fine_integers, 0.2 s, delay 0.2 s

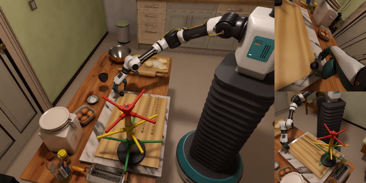R 313 -694 828, 0 0 -100, 95 -30 0, 44, tips 15 17 124, 23 76 126, 6 77 126, -10 40 66, -21 39 60. Base. Camera 973 15 1712, -56 -47 -69, -62 78 -3
31263,-69435,82840,-25352,-18505,-35,4387,1532,1732,12448,2345,7576,12585,592,7662,12560,-961,4035,6594,-2131,3898,5968,0,0,0

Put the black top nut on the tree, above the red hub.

31279,-69316,80203,-25392,-18543,27,4424,1545,1702,12451,2343,7593,12587,589,7678,12565,-966,4044,6520,-2121,3901,5986,6,3,1
